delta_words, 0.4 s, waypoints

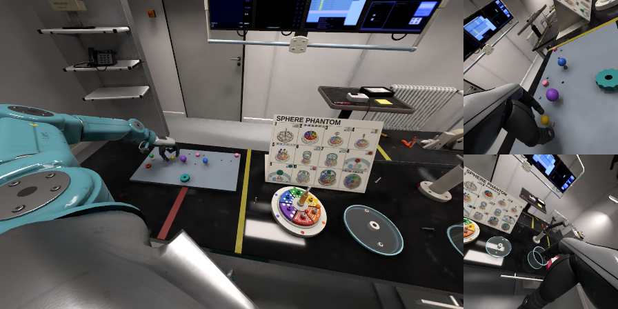R 474 144 -68, 0 100 0, 63 0 77, 96, tips 15 -12 123, 21 106 124, 4 106 125. L -296 521 563, 0 100 0, -73 0 -68, 19, tips 15 -23 124, 15 -71 126, 6 -43 74. Base. Head 39 42. Camera 570, 0 67 74, 100 0 0

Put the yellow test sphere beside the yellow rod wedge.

L right 0 close 8t500495500i500506500m500500500 B500500500
